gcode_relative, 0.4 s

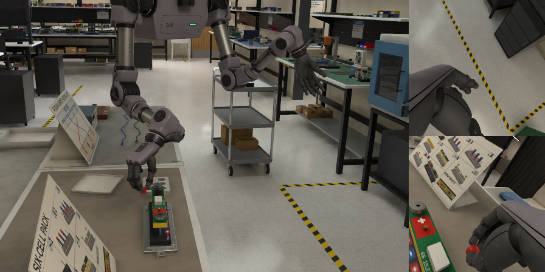R 412 -439 130, 17 -9 -98, -1 -100 9, 10, tips 15 34 124, 21 58 125, 5 59 125, -12 43 56, -28 40 51. L 526 349 388, 81 -4 -58, 45 -61 66, 96, tips 15 12 123, 26 -105 124, 5 -106 125, -16 -106 122, -40 -102 103. Base. Camera 1444 -1174 672, -69 66 -29, 69 72 2

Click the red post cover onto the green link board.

T1 G91 G1 X82.5 Y-12.5 Z0.6 A4.2 B7.2 C8.4 S0.0
